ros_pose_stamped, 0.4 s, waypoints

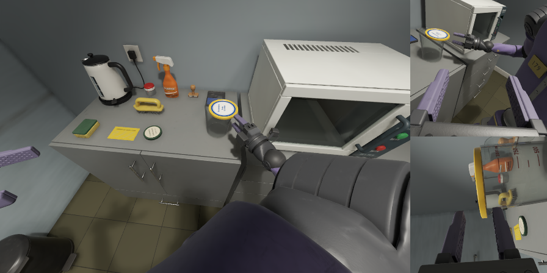R 294 -355 1014, 98 -18 1, 1 0 -100, 32. L 305 100 1189, -21 -98 -7, -97 20 15, 68. Camera 90 -48 1358, 49 -40 -77, -63 -78 0
right_pose: {position: {x: 0.2936, y: -0.3552, z: 1.0139}, orientation: {x: -0.450, y: 0.539, z: -0.546, w: 0.457}}
right_gripper: {position: 0.0320}
left_pose: {position: {x: 0.3054, y: 0.1001, z: 1.1891}, orientation: {x: 0.501, y: -0.533, z: 0.388, w: 0.561}}
left_gripper: {position: 0.0680}

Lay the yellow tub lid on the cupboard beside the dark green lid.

right_pose: {position: {x: 0.3272, y: -0.3637, z: 1.0123}, orientation: {x: -0.450, y: 0.540, z: -0.545, w: 0.457}}
left_pose: {position: {x: 0.3053, y: 0.1002, z: 1.1891}, orientation: {x: 0.501, y: -0.533, z: 0.389, w: 0.560}}
